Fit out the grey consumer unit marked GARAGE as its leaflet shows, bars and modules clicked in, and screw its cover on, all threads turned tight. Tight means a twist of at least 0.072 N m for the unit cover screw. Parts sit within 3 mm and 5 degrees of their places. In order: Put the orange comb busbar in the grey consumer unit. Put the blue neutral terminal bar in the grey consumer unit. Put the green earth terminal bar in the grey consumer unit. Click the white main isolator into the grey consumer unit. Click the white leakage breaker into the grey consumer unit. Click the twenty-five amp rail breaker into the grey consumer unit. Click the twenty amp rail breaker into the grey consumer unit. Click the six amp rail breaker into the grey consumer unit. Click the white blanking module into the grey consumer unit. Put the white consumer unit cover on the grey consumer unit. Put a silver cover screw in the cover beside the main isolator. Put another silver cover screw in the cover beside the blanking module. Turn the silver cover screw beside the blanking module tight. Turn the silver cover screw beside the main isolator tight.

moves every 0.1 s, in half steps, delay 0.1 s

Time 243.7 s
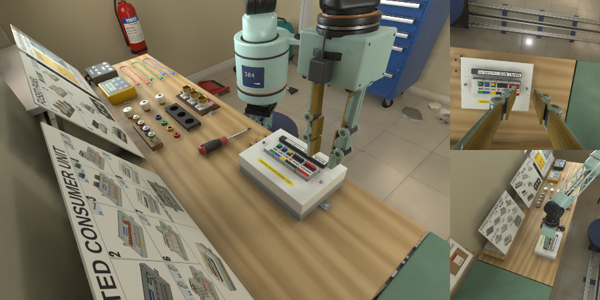C543 R543592347501599484557486419050e537449467

R511440545476498499500
R508442542478498498500
R506462526486498498500
R502488509
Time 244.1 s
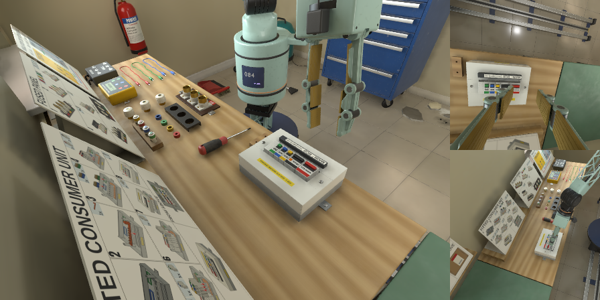C543 R545580356502594465558471424061e537435484

hold
hold
hold
hold
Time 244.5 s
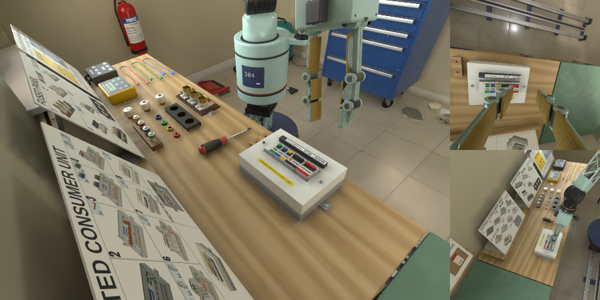C543 R545579357502594465558471424061e537435484

hold
R499502498
hold
hold
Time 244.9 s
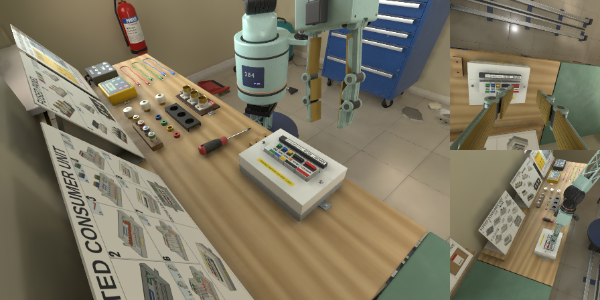C543 R545580356502594466558471424061e537435484

hold
hold
hold
hold
